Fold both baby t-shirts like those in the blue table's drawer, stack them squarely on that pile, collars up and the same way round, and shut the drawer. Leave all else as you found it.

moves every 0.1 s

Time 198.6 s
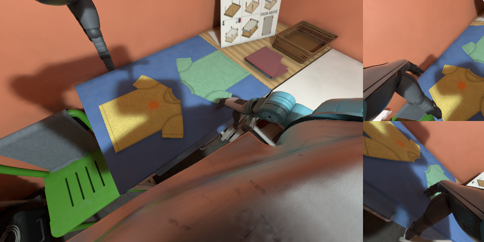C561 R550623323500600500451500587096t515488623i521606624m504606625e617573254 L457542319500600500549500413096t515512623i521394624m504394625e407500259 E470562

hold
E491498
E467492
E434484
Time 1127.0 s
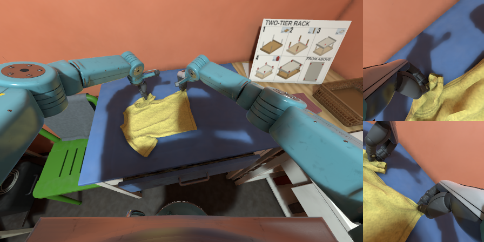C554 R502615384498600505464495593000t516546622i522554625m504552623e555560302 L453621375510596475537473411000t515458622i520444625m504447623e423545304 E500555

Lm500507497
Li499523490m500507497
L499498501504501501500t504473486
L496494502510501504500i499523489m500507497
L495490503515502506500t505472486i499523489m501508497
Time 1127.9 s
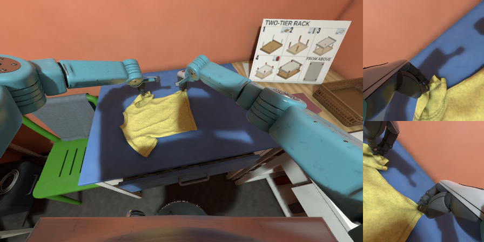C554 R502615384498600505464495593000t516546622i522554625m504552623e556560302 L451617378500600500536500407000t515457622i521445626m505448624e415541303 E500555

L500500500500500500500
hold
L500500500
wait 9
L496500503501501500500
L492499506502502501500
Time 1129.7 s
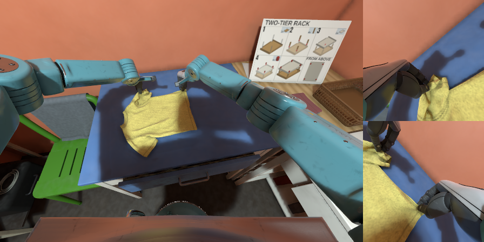C554 R502615384498600505464495593000t516546622i522554625m504552623e555560302 L447616381499600503533503406000t515457622i521445626m505448624e414541302 E500555

L494499505
hold
hold
hold
hold
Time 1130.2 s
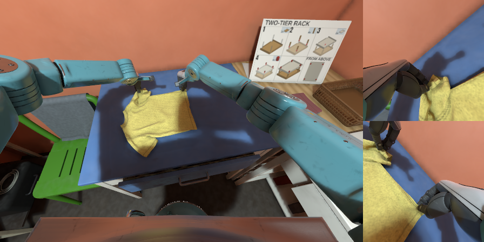C554 R502615384498600505464495593000t516546622i522554625m504552623e556560302 L445616383498600505533506406000t515457622i521445626m505448624e414541302 E500555

R501499498 L501493495503502501500
R501498496501501500500 L502487491506504502500
R502498495 L502483488508505502500
R502498494501500501500 L502484488508505502500
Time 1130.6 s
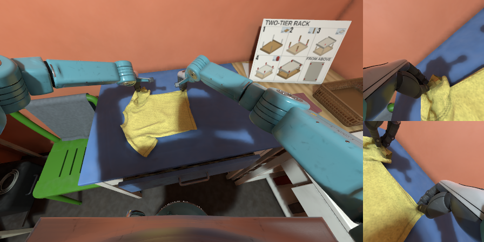C554 R503615383498600506465494594000t516546622i522554625m504552623e558561302 L445612380496599512528513405000t515457622i521445626m505448624e409538300 E500555

R502496493 L502486486508505502500
R502494491501500501500 L503488483507505502500
R502493490 L503489481507505502500
R502494490501500500500 L504490481507505501500e486494492
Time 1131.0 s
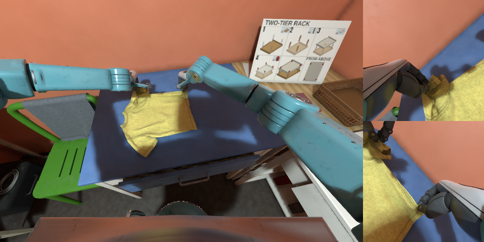C554 R503613379497600507465492593000t516546622i522554625m504552623e564562301 L446606374495597524520524405000t515457622i521445626m505448624e401536297 E500555

R502496489501500500500 L504494479507505501500
R502498487501500500500 L504496477506505501500
R503498487 L504498476506505501500
R503498487501500501500 L504499476507504501500
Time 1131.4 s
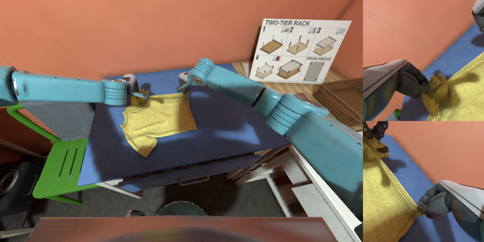C554 R504611375497600509465491593000t516546622i522554625m504552623e570563300 L448603365496594534513534407000t514457622i521445626m505448624e395535293 E500555

R503501486e514502497 L504503476508504501500
R503504486 L504506475508505501500
R502505486501500500500 L504509474508505501500e494510494
R502505486 L505509475508505501500
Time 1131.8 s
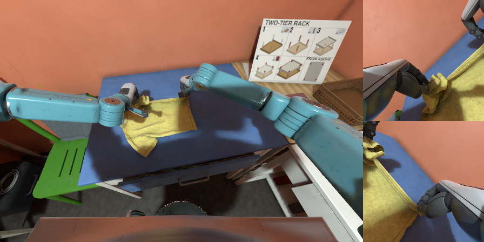C554 R505612370496599510465489593000t516546622i522554625m504552623e575565298 L450605356497590543508543410000t514457622i521445626m505448624e391539290 E500555

R502506488 L505511479507503501500
R502508491501500501500 L503513483506501501500
R502509492 L503515485506500500500
R502509493 L502516487506500500500
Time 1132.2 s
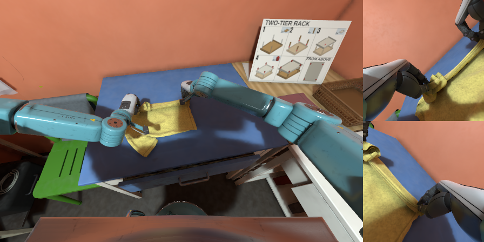C554 R506615365495599512465487593000t516546622i522554625m504552623e578568296 L451610347498585553504553415000t514457622i521445626m505448624e391546289 E500555

R501510494501500500500 L502519490505500500500
R500512496 L501520493e503522496
R500508498 L501514496501500501500e501516496
hold
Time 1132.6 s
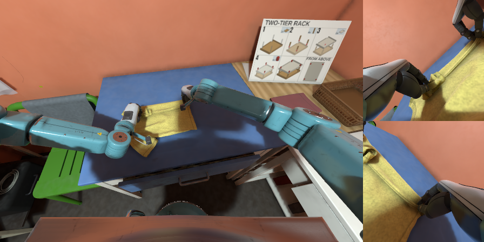C554 R506619363495599513465487593000t516546622i522554625m504552623e579570294 L452617344497582557504557418000t514457622i521445626m505448624e392554287 E500555

R500500500
hold
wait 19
Rt503523488i498480490m501494497 L500500501t505476488i499522489m500508496
R500500501t501511495i498489495m501498499 L500500502499500499500t503488495i499513494m500503498
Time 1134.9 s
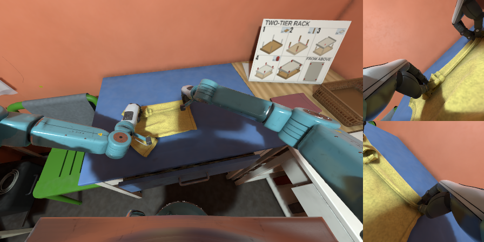C554 R506619363495599513465487593000t516546622i521554625m504552623e579570294 L452617345497582557504557418000t514456622i521445626m504447624e393554288 E500555

Rt500493501i500503499m501507501 L500500503t501505501i500499499m500494501
R500500501t500490503i501503500m500506502 L499500503498500500500t501508502i501498499m500495501
R500501501t500483503i500509500m500511502 L500500502t501515502i501492499m500490501
Rt500485502i500510501 L501499501497500500500t501515502i501490500m500492501
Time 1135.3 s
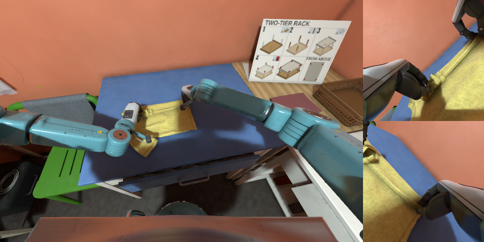C554 R506619363495599513465487593004t515538624i521557625m504558625e579570295 L452617345497583555504555417004t515462623i521443625m504442625e392553288 E500555

R501500499t500492500i500506500 L503499497493500499500t500508501i500493501
R503499498t500498500 L505498492488500499500t500502500m500498500
R504499498t500501500 L506498488485500499500t500499500
R505498498t500499500i500502500m500502500 L506498487484500500500i500501500e500485504
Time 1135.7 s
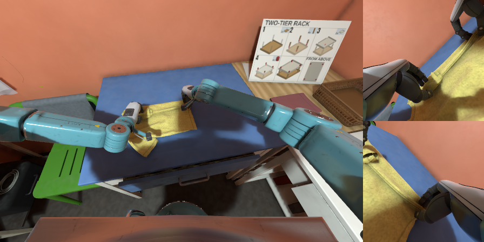C554 R507619363495599513465487593021t515528624i521565625m504565626e580570294 L454617342498591542505542410021t515472624i521435626m504435625e392550288 E500555

R508494497 L506497486485500500500
R511490497499500499500 L506497485487500499500
R512488497498500499500 L506497484488500499500
R511487496497500499500t500497500i500502500m500502500 L506496484488500499500t500502500i500497500m500497500
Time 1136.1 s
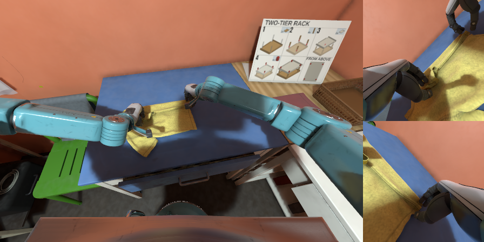C554 R511616362496599511465488593024t515527624i521567625m504567626e584569294 L456616335499597524505524403021t515471624i521436626m504435625e391545289 E500555

R508487487i500503500m500503500 L506492483489500500500t500504500i500496500m500496500
R504486478 L504487482491499500500
R502486472e514496496 L504484481492498500500e500486502
R501486471499500500500t500499500 L504484481492498499500e500485502
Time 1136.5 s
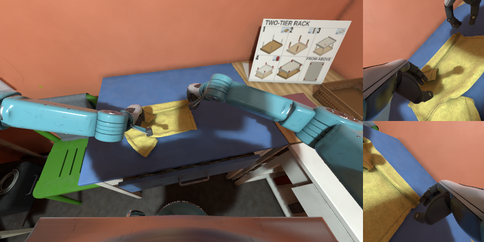C554 R513610354496599510465489593030t515525624i521569625m504569626e589567292 L458612327499599511506511401028t515475624i521432626m504431625e391541289 E500555

R501486471 L505485481491498499500
R501487470498500499500t500498500i500502500m500502500 L505486481491498499500t500502500i500498500m500498500
R501491469499501499500 L505489480491498500500i500497500m500497500
R501497468499502500500 L505494479491498500500t500502500m500498500
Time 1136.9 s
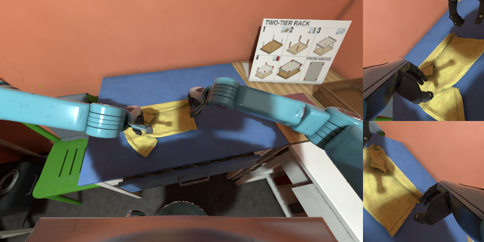C554 R514605341497600509465491593033t515523624i521571625m504571626e593566290 L460606319500600498509498400031t515476624i521430626m504430625e392537290 E500555

R501500467499502500500 L506497478490498499500
R500501468499502500500 L505497480491498499500
R500500480 L503498487494499499500
hold
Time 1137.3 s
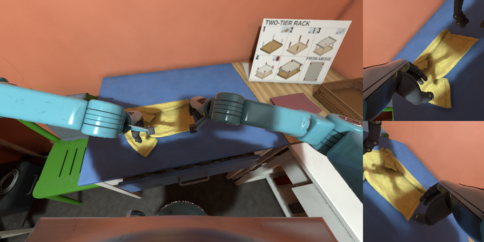C554 R514605329497600508468491594034t515523624i521571625m504571626e595569288 L462605310502599487511487402033t515477624i521429626m504429625e392536291 E500555

R500500500
Re500496502
R500500500
hold
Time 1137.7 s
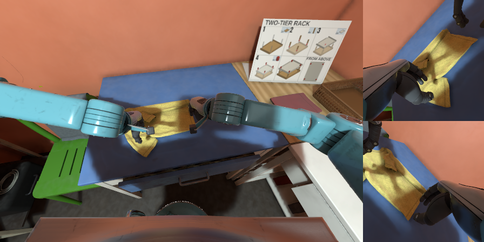C554 R514605329497600508468491594034t515523624i521571625m504571626e595568288 L462605310502599486511486402033t515477624i521429626m504429625e392536291 E500555

hold
R499507500500501500500 L502508492504496502500t500502500i500499500m500498500
R498514499 L504515485508492502500e519514513
R498518499500501500500 L506518481510490502500i500499500
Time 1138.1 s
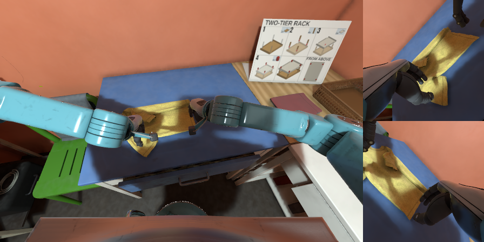C554 R514607329497600508469492595034t515523624i521571625m504571626e595569288 L463608308501600492517492402036t515478624i521428626m504427625e396539293 E500555

R498517499500502500500 L506517482510490502500
R497518499 L506517481509490503500
R497518499500501500500 L506517482509491503500
R499517500500501500500 L504516489506495501500
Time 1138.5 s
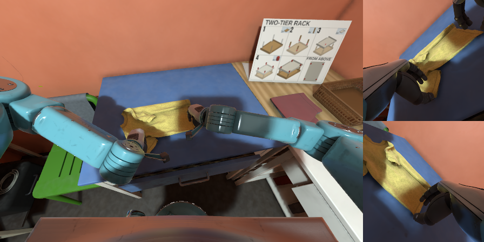C554 R513615328497600508471492595034t515523624i521571625m504571626e593573286 L465615300498600505530506405037t515479624i521427626m504427625e408550298 E500555

R500516500 L501516496
R500515500 L499516499
R500514500t500502500i500498500m500498500 L500514500t500498500i500502500m500503500e504505499
R500509501501500500500t501504500i500499500 L500509501501500501500t500495499i500504499m500501499
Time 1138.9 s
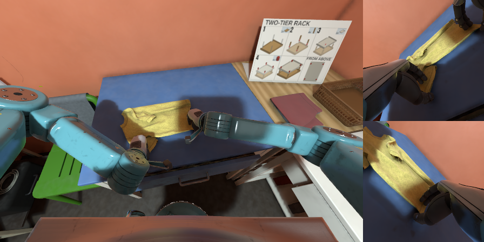C554 R513621329498600508472492596033t515523624i521571625m504571626e593576284 L465621299498600507532508405036t515479624i521428626m504428625e410555298 E500555

R499503501t501510498i500495499m500496499 L499503503t500497500i500503500m500502500
R499504503501500500500t502520495i500489498m500494498 L498503504t501496500i500503500m500501500
R499503504502500500500t503523494i499488497m500493498 L498503505501499501500t502486497i499508498m500504499
R499502504502500501500t503525491i499485495m500491497 L498504504502499501500t503474493i499515496m500508498
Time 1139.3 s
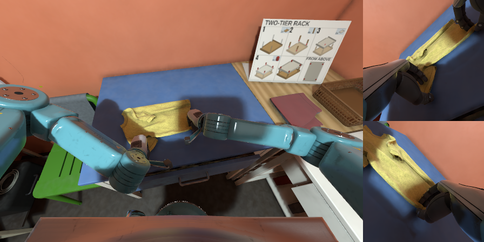C554 R512622329498600510471490595008t516539621i521561623m504565624e592577284 L465621300497600508532508406032t514479625i521434625m504430625e410555298 E500555

R499500503502500501500t502520491i499486495m500491497 L498504504503500501500t503470491i499515495m500509497
R500500503502500501500t502516493i500488496m500492498 L499501503503500501500t503476491i500514495m500509497
R500500501502500501500t501514494 L499499503503500501500t502483493i500512496m500508498
R500500501t501512495i500489496 Lt502484493i500513495m500506499
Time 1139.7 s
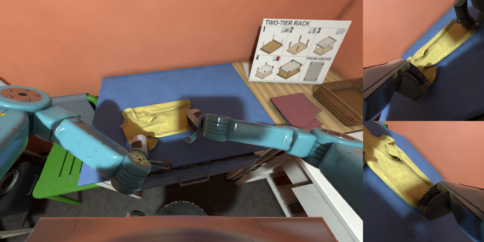C554 R512622330496599512471487595000t517545620i521559623m504558623e593577284 L465622302496599512532513406000t516455619i521443623m504441621e411555298 E500555

R500500501501500500500t500508498i499491498m501497500 Lt502486494i499514495m500505500
Rt500502500i499494499m501499501 L500500500t502491497i499512496m500503500
R500500500t501511495i499488496m500496499 Lt503485494i498517494m500506499
Rt502522489i499481492m500491497 Lt504483492i498518492m501507498
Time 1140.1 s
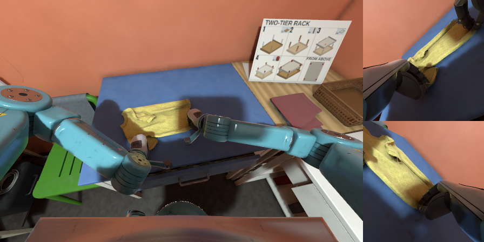C554 R512622331496599513471486595000t517544621i520558624m504557624e593577283 L464622302496599513532513406000t515454619i521443624m504444623e411555298 E500555

Lt504481491i498519492m501507498
Li500520491m501508497
Rt504523488i503480491 Lt506480490
Rm501492497 Li502521491
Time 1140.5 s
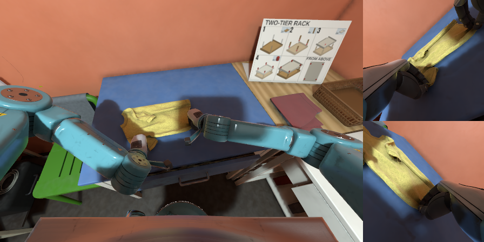C554 R512622331496599513471486595000t515545621i517558624m504555624e593577283 L464622302496599513532513406000t514454620i520444624m504444624e411555298 E500555

R500498501498500499500t503524487i499480491m501492496 L500498501499501500500t505480490m500509496
R500495501496499499500t503522488i493487494m500491496e499491507 L499492503496502499500i498519491
R499492502494498498500i492489495m500491496 L499487505494502498500t505479490i498520491
R499490502493497498500t503522488i493488495 L499485505493502498500t505479489i499520490m500510496
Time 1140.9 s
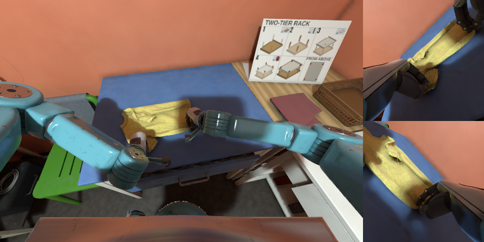C554 R512620331498600508470491595000t515547620i524552623m504554624e592575286 L464619303497600508530509405000t514453620i521445625m504444624e408552298 E500555

R499492502495498498500i495485493 L500488503495502498500i498521490
Rt505522488 Lt505478489
R500499500499500500500m501490496
Rt504523488i493488494 Lm501510495
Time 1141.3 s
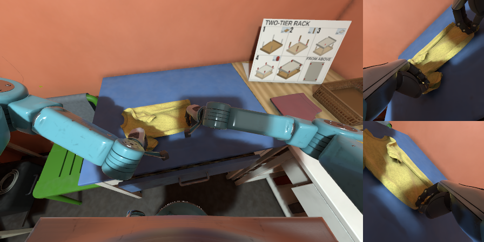C554 R512618331499600503468496595000t515548621i527550623m504555624e592573288 L464616303499600504529504404000t515453620i522446625m503445624e405549297 E500555

Li497521490
Ri494487494m500489495 Lt504478488m502510495
Rt505523487i496484492 Li497522489
Lt505477488
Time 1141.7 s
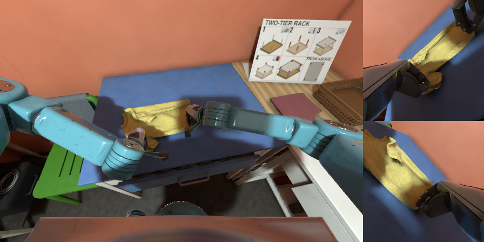C554 R512618331499600503468497595000t514548621i525551624m504555625e592573288 L464616303499600504529504404000t515453621i522446625m504446624e405549297 E500555

hold
Lm500510495
L500499500
R500499501498500499500 L499493503498501499500i497523489
R500497502496500498500 L498486506496503499500m501511495
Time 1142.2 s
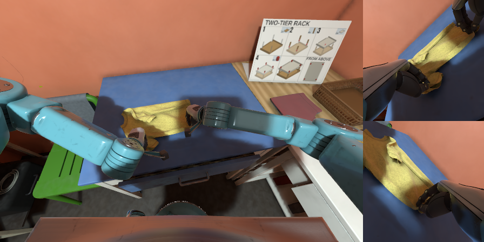C554 R512618331499600502468498595000t514548621i525551623m503555625e591572288 L464615304499600503528503404000t515452621i522445625m503446625e404548297 E500555

R499496504495500498500 L497481508494504499500e485475496
R499496503495500498500 L497480509494505498500t505476487
R499496504494500498500 L497481512494504498500m502511494
R499495506494500498500 L497484516494502499500
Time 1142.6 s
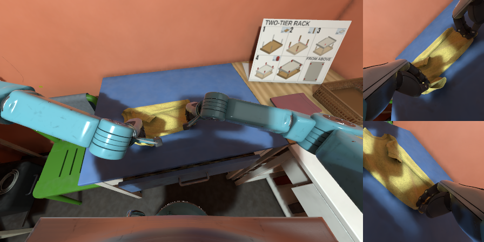C554 R512616332502600494468506595000t514548621i525551623m503555625e589570291 L463607307501600494522494403000t515453621i522446625m504446625e398539294 E500555

R499496507494500498500 L497485518494502499500
R499496507495500498500 L497486519494502499500
R498496507496500499500 L496487520495502499500
R498497508497500499500 L495489523497501499500
